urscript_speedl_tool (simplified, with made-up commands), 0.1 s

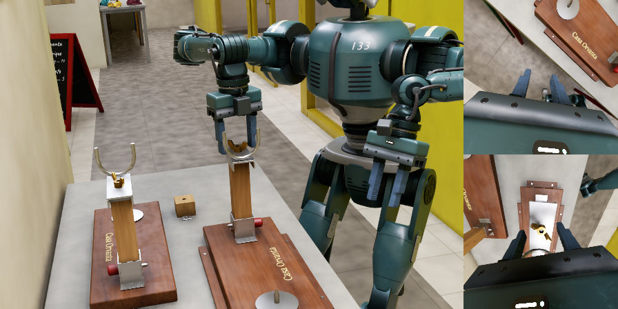R -14 406 1175, 0 100 0, 89 0 47, 62. L 263 471 1001, -27 94 -22, -63 0 77, 40. Base. Camera 1477, -2 34 94, 100 6 0

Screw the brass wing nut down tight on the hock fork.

right: speedl(in_tool([-0.002, 0.001, -0.005, 0.01, -0.01, -0.45]), a=5)
right: rq_move(204)
left: speedl(in_tool([0.000, 0.000, 0.000, 0.00, 0.00, 0.00]), a=5)
left: rq_move(163)
set_base([0.000, 0.000, 0.00])
